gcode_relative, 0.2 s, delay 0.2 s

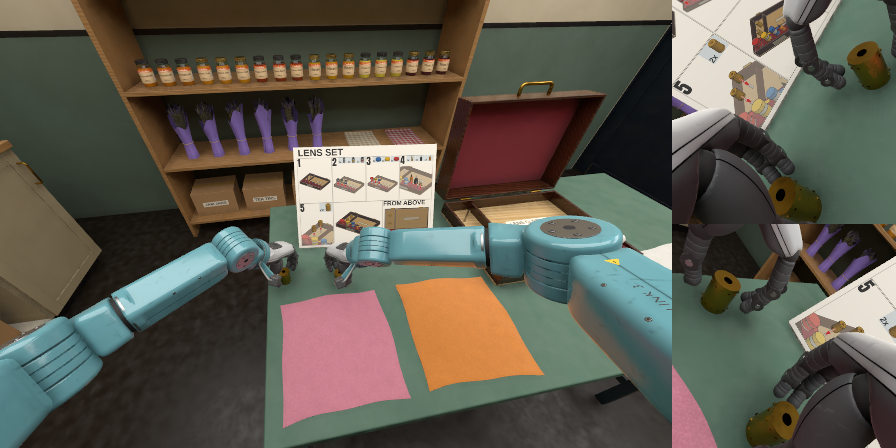R 550 -51 31, 0 0 -100, 88 47 0, 46, tips 15 16 124, 21 78 125, 4 77 125. L 566 93 31, 0 0 -100, -86 50 0, 46, tips 15 -16 124, 21 -77 126, 4 -77 125. Base. Head -5 42. Camera 130 -7 596, 74 -6 -67, -9 -100 0

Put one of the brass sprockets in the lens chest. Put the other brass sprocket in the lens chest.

T1 G91 G1 X0.0 Y0.0 Z0.0 A0.0 B0.0 C0.0 S17.2
T1 M100 (thumb) 0.0 4.3 0.1
T1 M100 (index) 0.0 -5.4 0.1
T1 M100 (middle) 0.0 -5.7 0.1
T2 G91 G1 X0.0 Y0.0 Z0.0 A0.0 B0.0 C0.0 S9.6
T2 M100 (thumb) 0.0 -4.4 0.1
T2 M100 (index) 0.0 -0.4 0.1
T2 M100 (middle) 0.0 4.9 0.1
